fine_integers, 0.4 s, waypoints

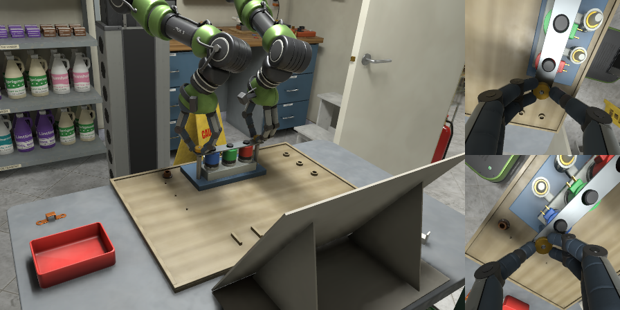R 612 -89 117, 4 4 -100, 67 74 5, 15, tips 0 -17 145, 12 15 146, -12 15 146. L 613 83 117, 0 0 -100, -99 -16 0, 15, tips 0 17 144, 12 -14 146, -12 -15 146. Base. Camera 1354 -480 523, -74 49 -45, 52 85 7
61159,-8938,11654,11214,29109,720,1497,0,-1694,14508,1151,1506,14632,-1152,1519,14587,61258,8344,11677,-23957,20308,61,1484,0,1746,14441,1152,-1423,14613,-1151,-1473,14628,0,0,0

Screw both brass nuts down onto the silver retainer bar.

61190,-8869,11915,10822,29281,741,48,0,-1295,14407,1151,1205,14531,-1151,1218,14486,61343,8364,11920,-24265,19917,36,8,0,1343,14341,1152,-1124,14513,-1151,-1179,14531,-12,-8,-2
